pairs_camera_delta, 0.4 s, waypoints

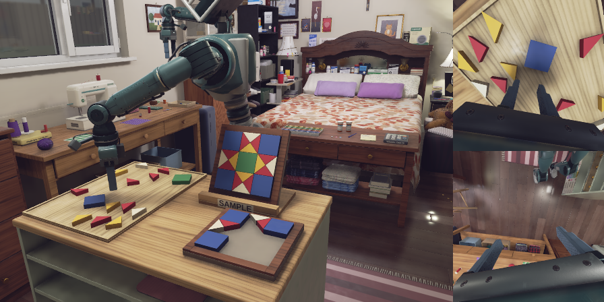R -282 -483 1782, 3 95 31, -13 31 -94, 110. L -331 94 1026, 4 95 31, -33 -28 90, 37. Base. Camera 461, -3 -95 -31

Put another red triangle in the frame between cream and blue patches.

R: position x=+0 y=+0 z=+0 | L: position x=-110 y=-7 z=+49 rotation rx=+0.4 ry=+11.4 rz=+4.0 | base forward=+0 left=+0 turn_left=+0.0
